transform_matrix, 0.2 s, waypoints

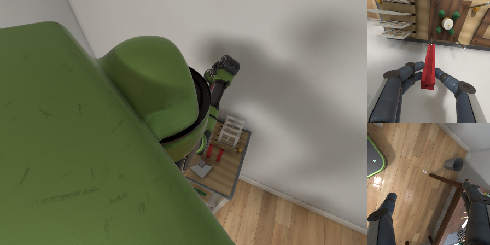R 340 -316 111, 40 -15 -90, 85 -31 43, 126, tips 0 -75 146, 12 74 147, -12 74 147. L 474 651 330, 24 16 -96, -68 74 -5, 16, tips 0 17 145, 12 -16 147, -12 -16 147. Base. Head 68 55. Camera 61 69 998, 22 54 -82, 93 -38 0
right matrix: 0.344 0.849 0.400 0.340 0.939 -0.311 -0.147 -0.316 0.000 0.426 -0.905 0.111; gripper: 0.126; thumb: 0.000 -0.075 0.146; index: 0.012 0.074 0.147; middle: -0.012 0.074 0.147
left matrix: -0.697 -0.675 0.240 0.474 -0.658 0.736 0.157 0.651 -0.283 -0.049 -0.958 0.330; gripper: 0.016; thumb: 0.000 0.017 0.145; index: 0.012 -0.016 0.147; middle: -0.012 -0.016 0.147
base: 0.000 0.000 0.000
head: 1.181 0.952

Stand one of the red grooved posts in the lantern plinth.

right matrix: 0.344 0.849 0.401 0.340 0.939 -0.312 -0.145 -0.316 0.001 0.426 -0.905 0.111
left matrix: -0.696 -0.674 0.247 0.473 -0.659 0.736 0.153 0.650 -0.286 -0.056 -0.957 0.325; gripper: 0.001; thumb: 0.000 0.007 0.142; index: 0.012 -0.007 0.144; middle: -0.012 -0.008 0.144
